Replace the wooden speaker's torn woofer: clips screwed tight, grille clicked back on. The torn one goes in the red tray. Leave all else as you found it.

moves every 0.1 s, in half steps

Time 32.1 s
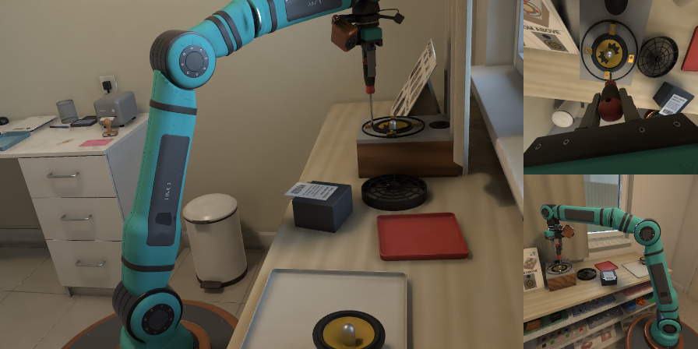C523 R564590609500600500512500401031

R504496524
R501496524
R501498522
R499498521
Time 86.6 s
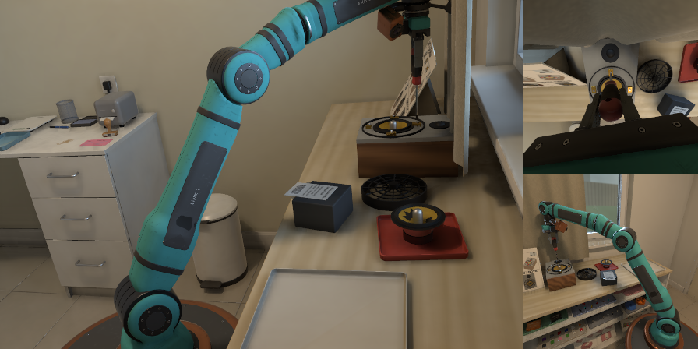C523 R595587604500600501494501400031

R496504500
R496506500
R497508498
R498508499500498500500
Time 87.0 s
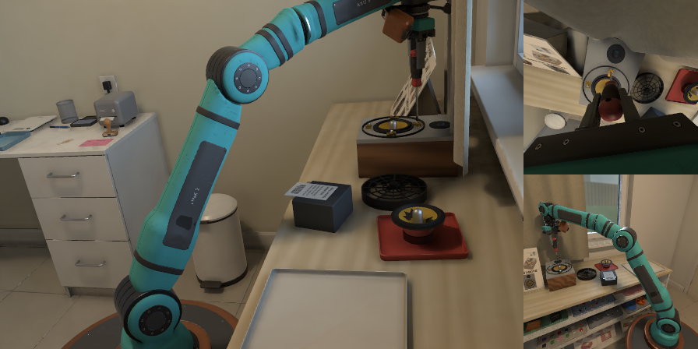C523 R595588604500600500525500403031

R498506499500506500500
R497506498500538500500
R498506496500576500500
R498506496500608500500
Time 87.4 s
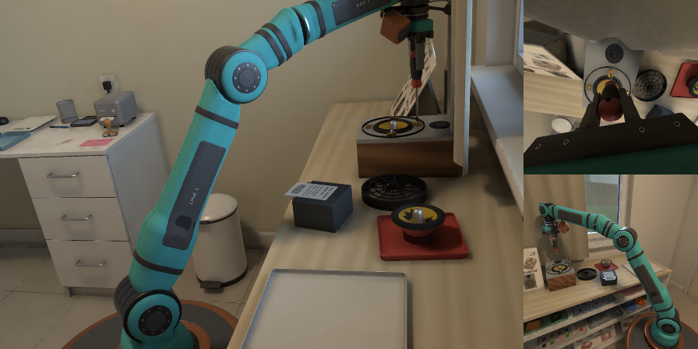C523 R595589604501600500509500400031

R499504497502622501500
R498504496500626500500
R498504496500626500500
R497504498500626500500
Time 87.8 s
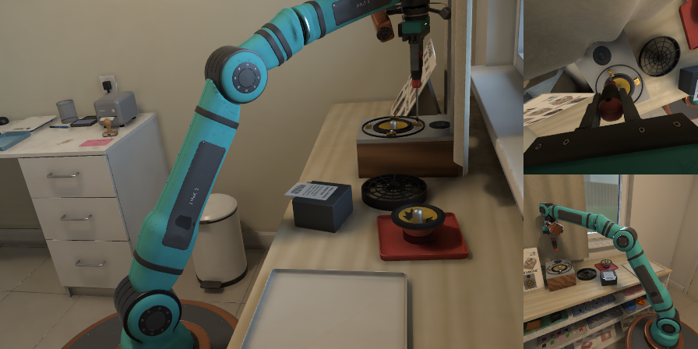C523 R595589604500600500452500412031

R497504498500628500500
R497504498500628500500
R497504498500628500500
R497504498500628500500
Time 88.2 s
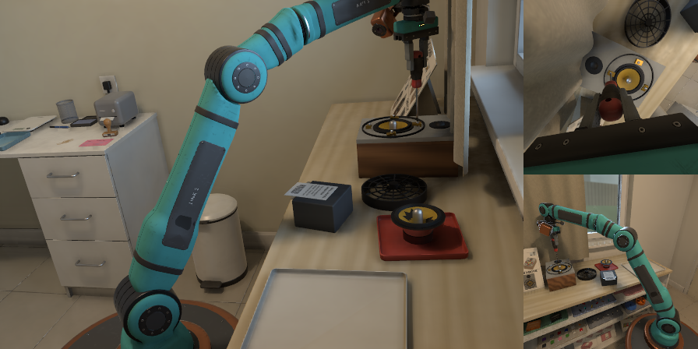C523 R595589604500600499404500471031

R497504498500630500500
R497504498500630500500
R497504498501624498500
R497504498501592498500
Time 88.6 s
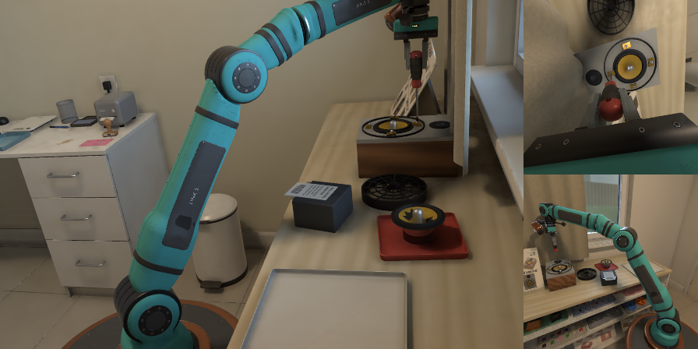C523 R595589604499600499407500538031

R498504499501556498500
hold
hold
hold
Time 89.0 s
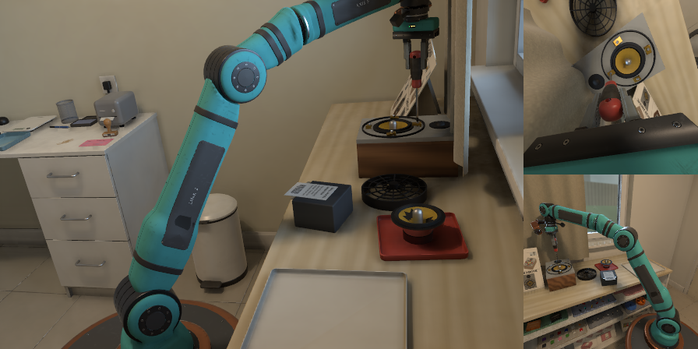C523 R595589604500600500418500557031

hold
R498492499500498500500
R498482499500486500500
R498480499500448500500
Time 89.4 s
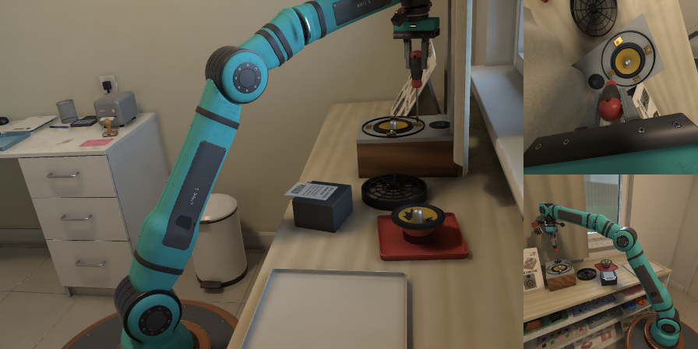C523 R595589604499600500416499554031

R498480496501408498500
R498486496501378498500
R499494497500366500500
R500498500500364500500
